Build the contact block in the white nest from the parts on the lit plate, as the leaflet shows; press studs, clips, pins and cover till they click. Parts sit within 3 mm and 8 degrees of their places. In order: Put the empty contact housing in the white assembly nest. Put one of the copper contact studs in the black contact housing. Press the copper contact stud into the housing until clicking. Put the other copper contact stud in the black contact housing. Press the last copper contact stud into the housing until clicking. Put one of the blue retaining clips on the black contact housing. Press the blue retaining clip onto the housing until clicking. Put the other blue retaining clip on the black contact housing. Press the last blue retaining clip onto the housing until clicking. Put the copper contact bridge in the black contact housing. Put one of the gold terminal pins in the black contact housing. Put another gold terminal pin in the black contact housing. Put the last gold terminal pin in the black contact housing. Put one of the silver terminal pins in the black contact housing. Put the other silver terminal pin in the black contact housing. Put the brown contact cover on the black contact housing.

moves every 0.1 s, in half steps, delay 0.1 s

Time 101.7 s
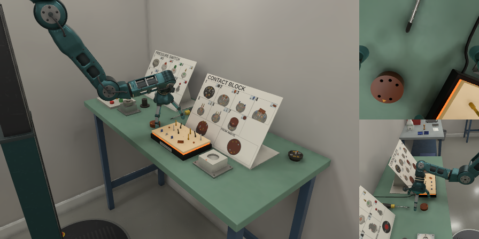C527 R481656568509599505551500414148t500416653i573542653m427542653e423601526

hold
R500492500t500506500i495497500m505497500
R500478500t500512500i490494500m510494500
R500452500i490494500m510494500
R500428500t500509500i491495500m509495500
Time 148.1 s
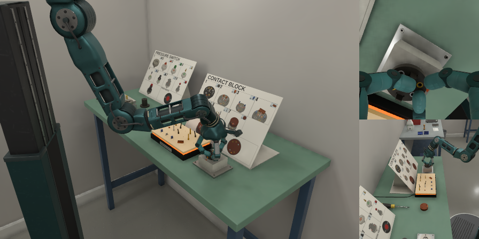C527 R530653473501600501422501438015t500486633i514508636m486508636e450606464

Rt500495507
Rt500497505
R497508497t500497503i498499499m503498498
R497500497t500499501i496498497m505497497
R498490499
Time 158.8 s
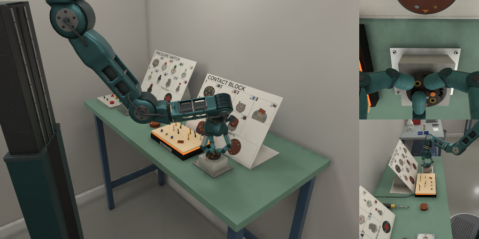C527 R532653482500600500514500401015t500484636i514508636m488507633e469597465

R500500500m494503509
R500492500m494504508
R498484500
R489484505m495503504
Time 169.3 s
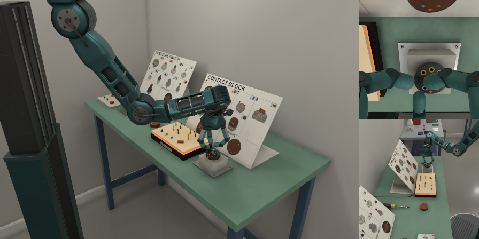C527 R526646488500600500513500401018t500484636i514508636m483510639e463601467

R414502579
R416500578
R416500578
R416500578
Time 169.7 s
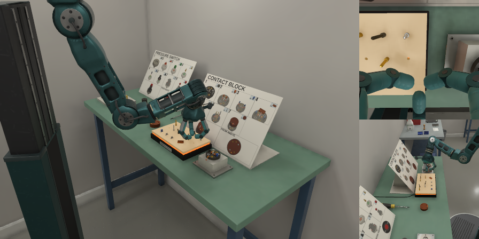C527 R508647504501600500513499401017t500484636i514508636m485509637e448607471

R414502579
R416502578
R416500578
R419502575
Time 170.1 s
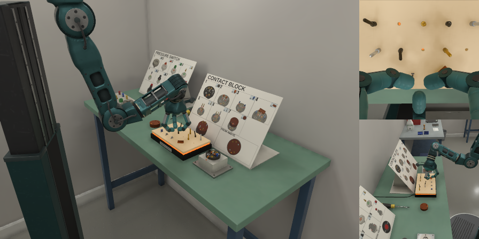C527 R490647521500600499513499401016t500484636i514508636m485509637e437610473

R430516566
R443530553
R466538531
R486538512
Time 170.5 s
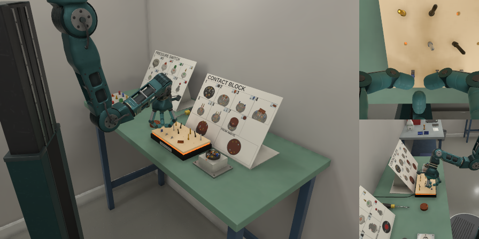C527 R478652532500600499513499401016t500484636i514508636m485509637e432610473

R498528500
R502518500
R502510500
hold
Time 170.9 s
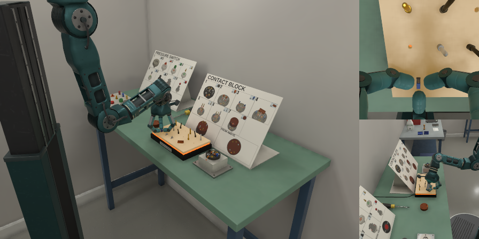C527 R478656533500600500513500401016t500484636i514508636m485509637e431610473

hold
hold
Rt500505500i496498500m504497500
hold
Ri496498500m504497500
